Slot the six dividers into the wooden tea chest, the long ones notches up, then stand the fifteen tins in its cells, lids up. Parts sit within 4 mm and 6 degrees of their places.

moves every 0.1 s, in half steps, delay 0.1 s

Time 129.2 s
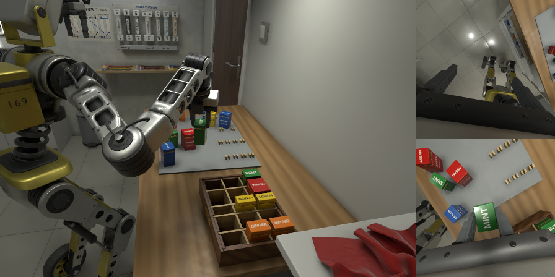C528 R498581425508594534598500478037e460563353 L358526531500600500583500444110e292487508

R548500438500562500500
R548500438500562500500
R548500438498562501500
R548500438497562499500
R547500436499564498500
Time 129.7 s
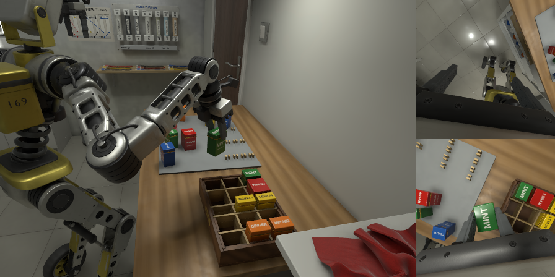C528 R511581408524594524569500428037e454564349 L358526531500600500583500444110e292487508

R546502437500562500500e494484492
R545508439500560500500
R534518451499548498500
R521532470499530498500
R510530484500514500500
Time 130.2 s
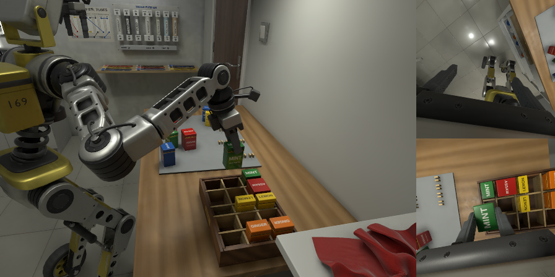C528 R522585392534594508522500402037e452561347 L358526531500600500583500444110e292487508

hold
R500502500
R499500503500500500500
hold
hold
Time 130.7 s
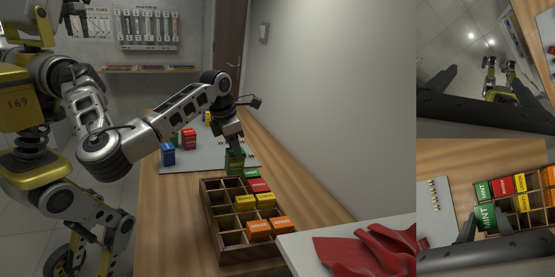C528 R523587392534594507520500402037e451561346 L358526531500600500583500444110e292487508

R500502500
R501508502
R500520500
R500532500e493510499
R500544500e488514497
R500554500e487508495
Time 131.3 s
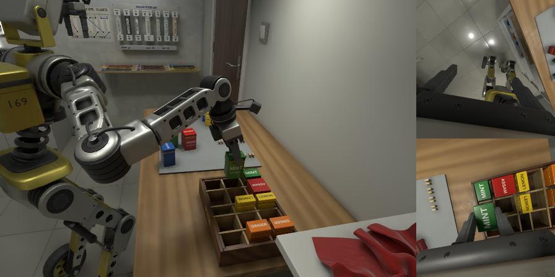C528 R523592392533594507520500402037e450563346 L358526531500600500583500444110e292487508

R498558501e487508495
R497556499e488510497
R500546500e490510498
R500536500
R500520500
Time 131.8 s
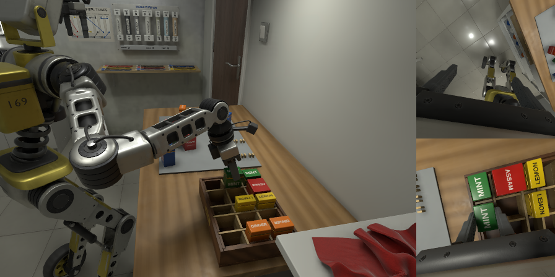C528 R523607392533594507520500402037e447565345 L358526531500600500583500444110e292487508

hold
R500500500
hold
R500500500500500500511
hold
hold
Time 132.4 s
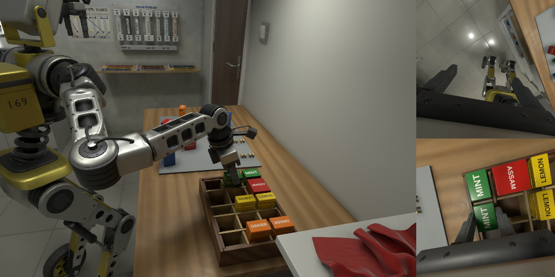C528 R523608392534594507520500402049e447565345 L358526531500600500583500444110e292487508

hold
R500496500500500500503
R500480500
R498462505
R490442527498494501500e519490507
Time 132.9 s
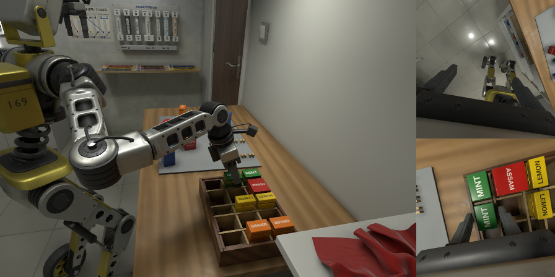C528 R523605392534594507520500402051e447564345 L358526531500600500583500444110e292487508

R481432558498484501500e534488515
R470452591499476503500e542482518
R461482615500470504500e552478526
R456500624498466505500e561470536
R457502626498466505500e563468541
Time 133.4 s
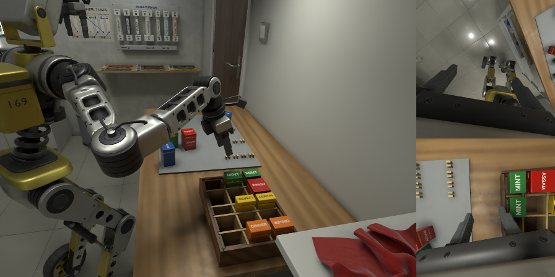C528 R514594417529595513542500409051e460558351 L358526531500600500583500444110e292487508

R457500626500466504500e569458554
R455500627499466503500e570450560
R455502625497466504500
R455498625497466504500
R456500624498466505500e557446599
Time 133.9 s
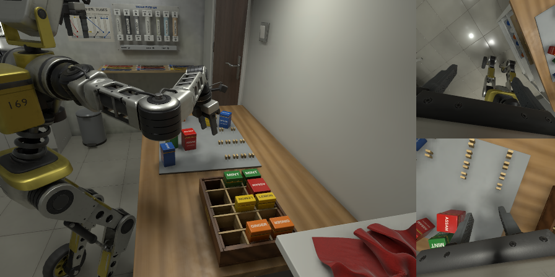C528 R502594451521596518568499427051e479545370 L358526531500600500583500444110e292488508

R456500624500466504500e549442605
R459498625499466503500
R459500625496464502500
R456500624496464502500
R456500624499466503500
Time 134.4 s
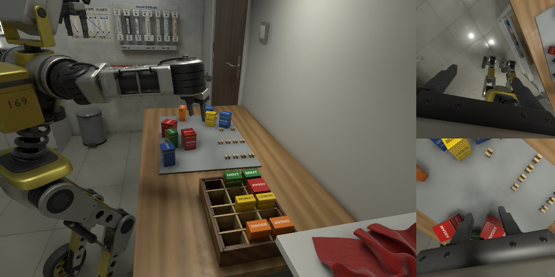C528 R490595485511597519588499453051e488532403 L358526531500600500583500444110e292487508

R457498626499466503500
R459498625498466501500
R459498625498466501500e472492625
R458500623498466501500
R461504620497468499500
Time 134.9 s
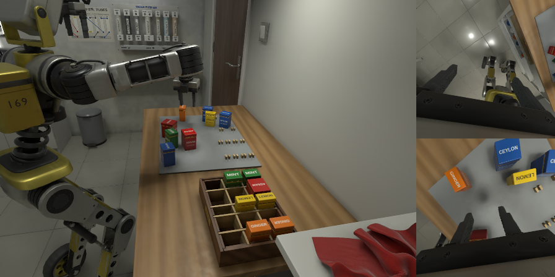C528 R477595518503598519599500483051e483530437 L358526531500600500583500444110e292487508

R463510610497470499500
R475520578500478500500
R491526542500488500500
R500516515
hold
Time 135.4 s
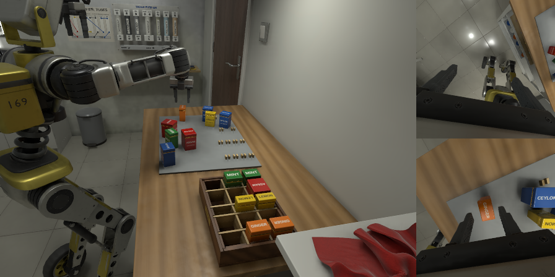C528 R471600536500599517600500500051e474535455 L358526531500600500583500444110e292487508

hold
hold
R503500501
hold
R500504500
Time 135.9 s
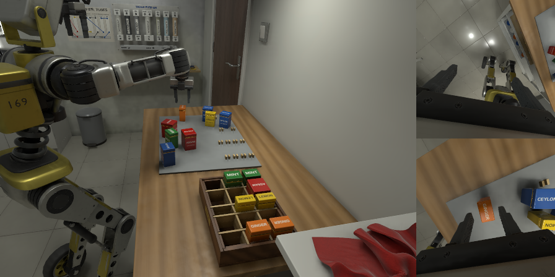C528 R471600536500598517600500500051e473536455 L358526531500600500583500444110e292487508

R500512500
R502524499500498500500
R502536499
R501538497500498500500
R499528498500498500500
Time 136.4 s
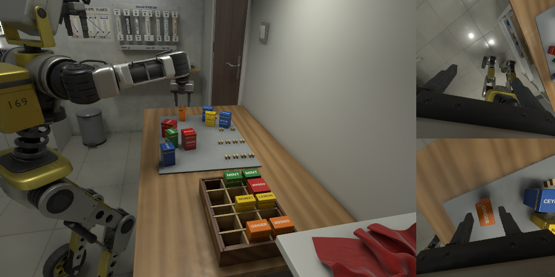C528 R471606536500599517600500501051e473538455 L358526531500600500583500444110e292487508

R500518500
hold
R500504500500500500460
R500500500500500500460
R500500500500500500466
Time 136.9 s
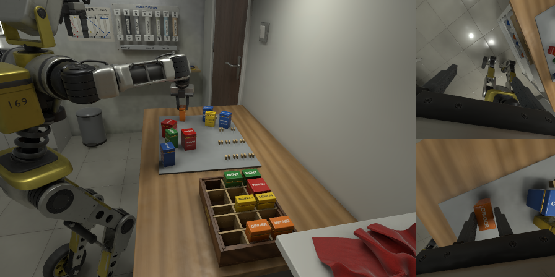C528 R471609536500598517600500502031e473540456 L358526531500600500583500444110e292487508

hold
R500490500
R500470500
R500436500
R500402500
R503390483500504500500
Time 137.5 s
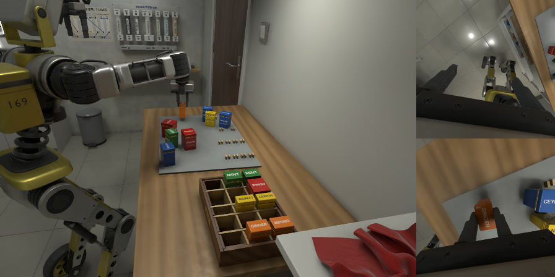C528 R471599536500598517600500502031e474534454 L358526531500600500583500444110e292487508

R509400454500510500500
R519432418500516500500e538452420
R527470388500522500500
R531494373498526501500
R531502368498526501500
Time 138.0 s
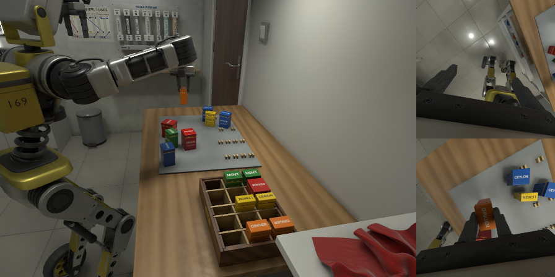C528 R475581520502598518600499490031e481525438 L358526531500600500583500444110e292487508

R531502368498526501500
R530502367498528501500
R530502367498528501500
R531504368498528501500
R531504368498528501500
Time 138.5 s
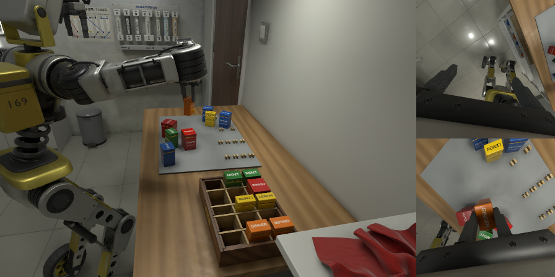C528 R485581481507598517593500463031e487530396 L358526531500600500583500444110e292487508

R530502367498526501500
R530500367498526501500
R533502368498528501500
R531502368498528501500e441574406
R530502367498526501500e434578416
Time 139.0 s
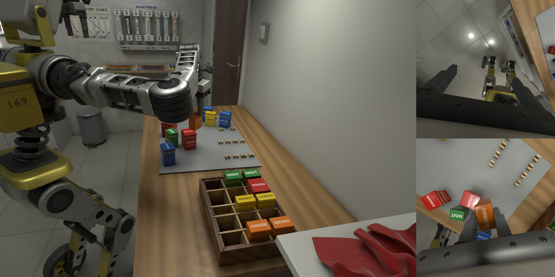C528 R492581449510598515582500443031e479543371 L358526531500600500583500444110e291487508

R530502367498526501500
R530502367498528501500e426544435
R530502367497528499500e422512437
R532502366497528499500e418488437
R532502366498528501500e417466441
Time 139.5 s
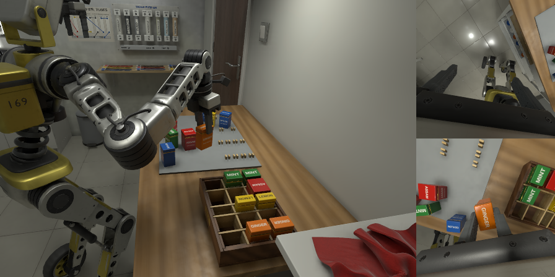C528 R501581410513598512564501423031e455557348 L358526531500600500583500444110e292487508

R532500366498526501500e422452450
R530498367497526499500e432456463
R531498368499528498500
R531500368499528498500
R530500367499526498500
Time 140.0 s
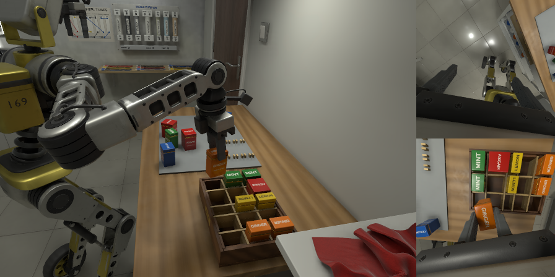C528 R510581374516598508542501409031e439549339 L358526531500600500583500444110e292487508

R529504369497526499500e492498497
R529510374498526501500e503502501
R524522400498522501500
R514532440499512498500
R506528475497504499500
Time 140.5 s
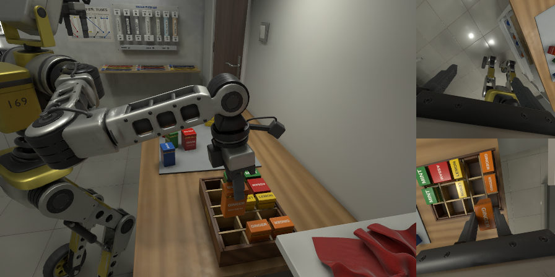C528 R517583345517599505522501402031e438548338 L358526531500600500583500444110e292487508

R501514493
hold
hold
R501516502
R501534502
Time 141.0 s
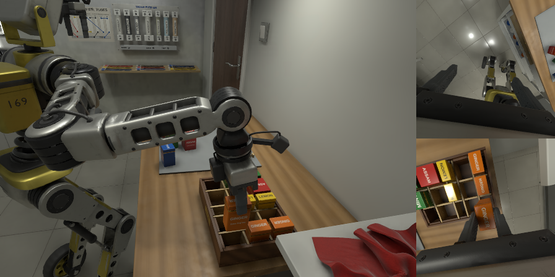C528 R518587341517598503520499402031e438549338 L358526531500600500583500444110e292487508

R500548500502502499500
R500556500e494526501
R500560500500500500500
R501560502
R500550500
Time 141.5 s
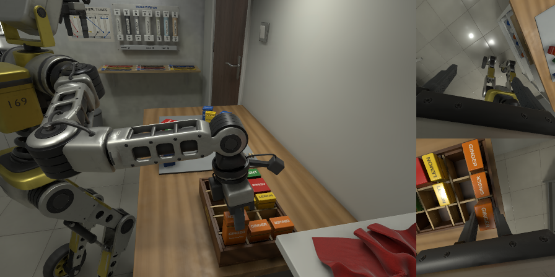C528 R518600341517598504520500402031e437554338 L358526531500600500583500444110e292487508

R500538500
R500520500
hold
hold
R500500500500500500511
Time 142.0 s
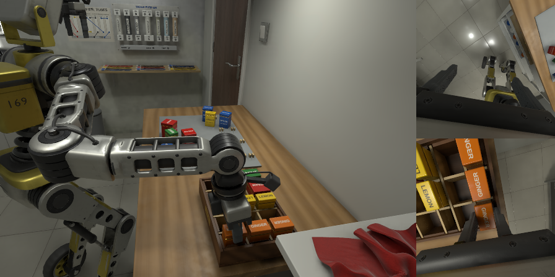C528 R518608342517598503520500402031e436556339 L358526531500600500583500444110e291487508

hold
hold
hold
R499490498500500500503
R499472498
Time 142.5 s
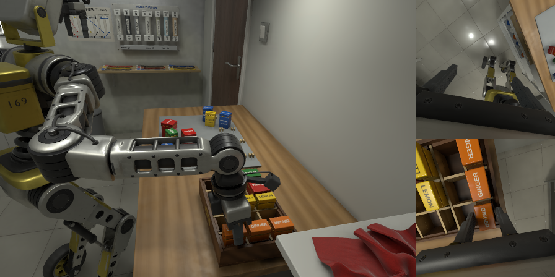C528 R518608341517598503520500402045e436555339 L358526531500600500583500444110e291487508

R500452515e502490499
R500432542500502500500e509486500
R498440576500506500500e507488501
R494470606500508500500e515492504
R494494624500508500500e523496507
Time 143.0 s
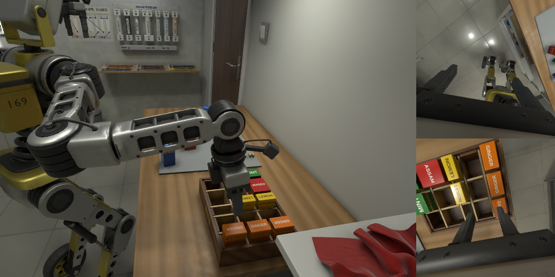C528 R517595357518598503516500401045e438552339 L358526531500600500583500444110e292487508

R494502629501510502500e534498511
R493500631501510502500e545496516
R493500631501510502500e555496523
R495500630502508499500
R494500629502508499500
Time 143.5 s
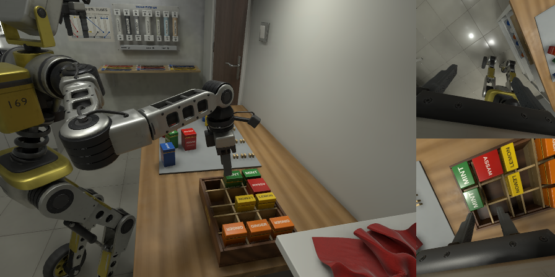C528 R515595392518598501508500400045e451551344 L358526531500600500583500444110e292487508

R494500629501510502500
R494500629501510502500
R494500629502510499500
R494500629502510499500
R494500629500510500500
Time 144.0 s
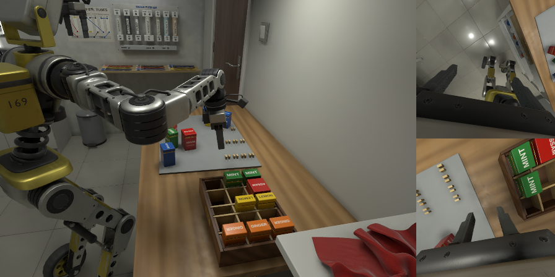C528 R513595423518598500499500400045e469546357 L358526531500600500583500444110e292487508

R494500629500508500500
R494498629502508499500
R494498629502510499500e546482613
R494500629502510499500e538480619
R494498629502508499500e527480624
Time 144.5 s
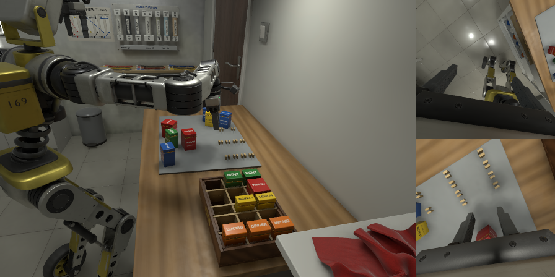C528 R511595462518598498489500401045e488541392 L358526531500600500583500444110e291487508

R494500629500508500500
R494500629500508500500
R494500629502508499500
R494500629502508499500
R493502627502510499500
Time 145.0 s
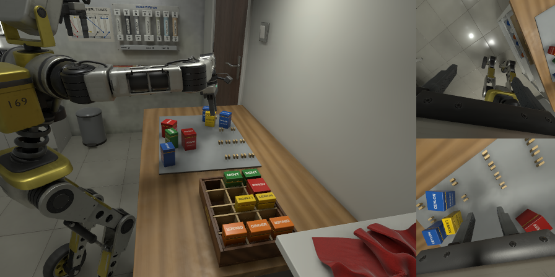C528 R510595494517598497482500402045e489539421 L358526531500600500583500444110e292487508

R494508620500508500500
R497516597500506500500
R497524561501504497500
R500524529
R503514507
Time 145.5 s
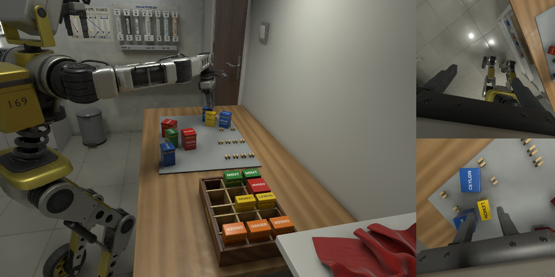C528 R508599519517598495476500403045e476542453 L358526531500600500583500444110e292487508

hold
R502502499
hold
hold
R500508500
R500516500
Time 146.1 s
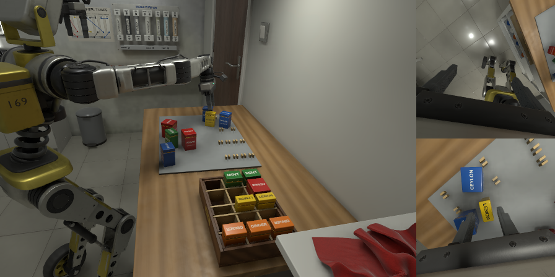C528 R508600519517598496476500403045e476543453 L358526531500600500583500444110e292487508

R500530500
R500538500
R499534498
R500522500
R500512500
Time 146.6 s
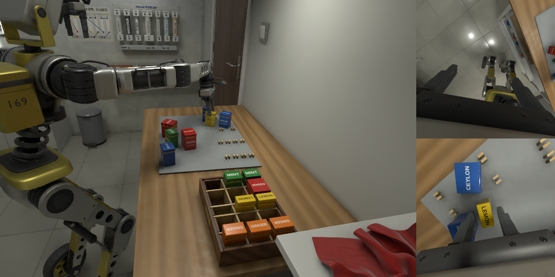C528 R508607519517598496476500403045e475546453 L358526531500600500583500444110e292487508

R500506500500500500460
R500502500500500500460
R500502500500500500460
hold
R500498500
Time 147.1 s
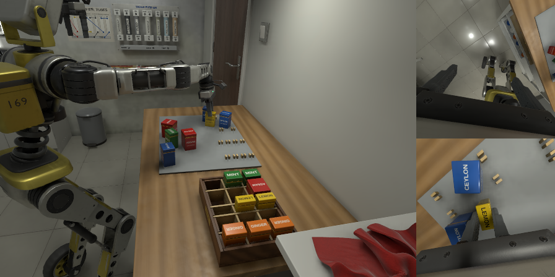C528 R508609519517598496476500403025e475547453 L358526531500600500583500444110e292487508

R500480500
R500454500
R500416500
R502390495
R506392466500498500500
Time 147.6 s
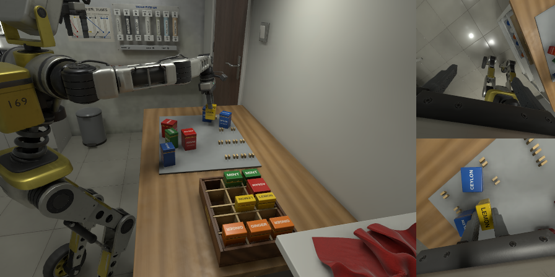C528 R508596519518598496476500403025e476543453 L358526531500600500583500444110e292487508

R512416431501494502500
R521454398501492502500
R526486375498490501500
R526500366498490501500
R525500365498490501500
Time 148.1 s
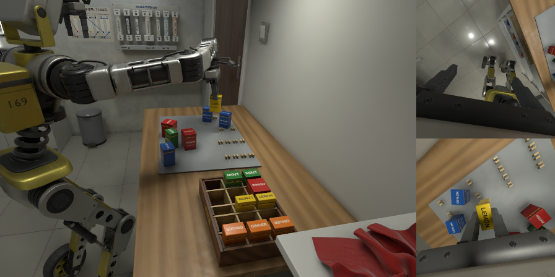C528 R514581491518598498484501401025e488535423 L358526531500600500583500444110e292487508

R522502364498488501500
R521504365498488501500
R519502365499490503500
R516500364499490503500
R512500364500488500500
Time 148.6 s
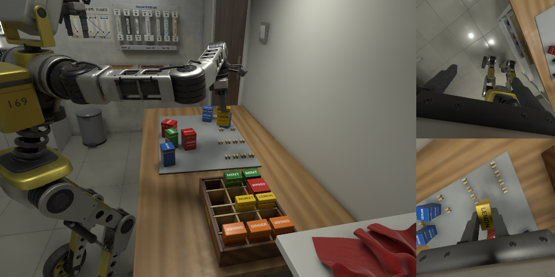C528 R519581455517598499494500400025e487539388 L358526531500600500583500444110e292487508

R507502364500488500500
R501502365498490501500
R497500367498490501500e438530405
R495500366498490501500e431538413
R492500365500490500500
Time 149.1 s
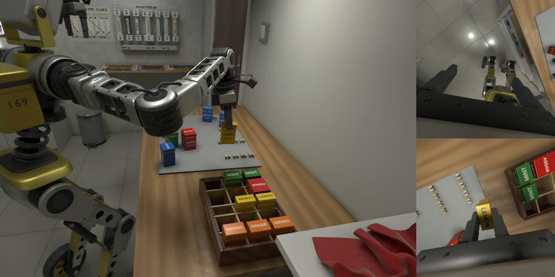C528 R520581422518598501503500400025e475545365 L358526531500600500583500444110e292487508

R487502367500488500500
R484502366498488501500e415506432
R482500367498490501500e415490440
R482500367498490501500e417482450
R484506371500490500500e422488461
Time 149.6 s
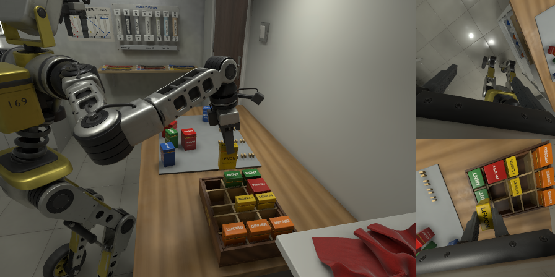C528 R516581382517599503515500401025e449549343 L358526531500600500583500444110e292487508

R484512381500490500500e431498470
R489524419e455508484
R494532459497496499500
R500524487
R500510496500500500500
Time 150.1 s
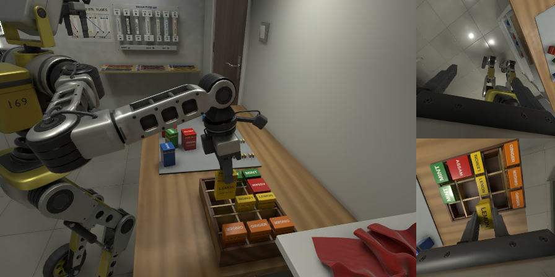C528 R513587363517598503520500402025e438550338 L358526531500600500583500444110e292487508

R500500500
hold
R501502502
R501514502
R501530502
R500546500
